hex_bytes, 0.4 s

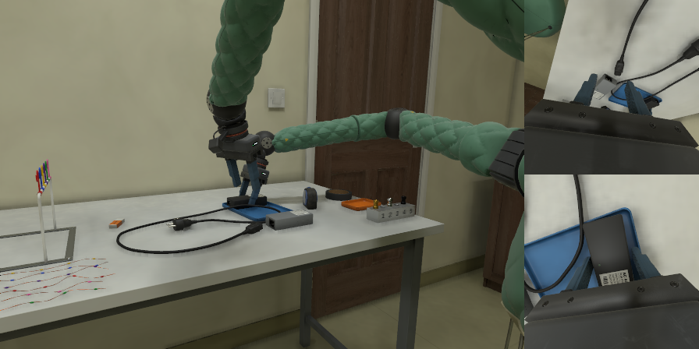R -54 290 1145, -30 94 -17, -50 0 87, 69. L -39 163 820, 19 95 24, -78 0 62, 51. Camera 314, 0 17 99, 100 0 0

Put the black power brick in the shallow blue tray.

81380F58F8008008006017FF8048028008008008A6
